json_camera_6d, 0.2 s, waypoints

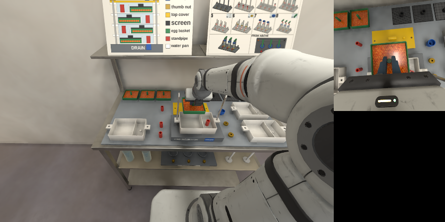R 138 -43 636, 0 28 96, 100 1 0, 12. Base. Head 1 43. Camera 572, 0 -73 -68
{"arm": {"position": [0.138, -0.043, 0.636], "rotation": [0.014, -0.960, 0.278, 1.000, 0.014, -0.003], "gripper": 0.012}, "base": [0.000, 0.000, 0.000], "head": [0.025, 0.752]}

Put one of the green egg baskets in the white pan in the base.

{"arm": {"position": [0.131, -0.001, 0.615], "rotation": [0.012, -0.955, 0.298, 1.000, 0.012, -0.001], "gripper": 0.000}, "base": [0.000, 0.000, 0.000], "head": [0.025, 0.752]}
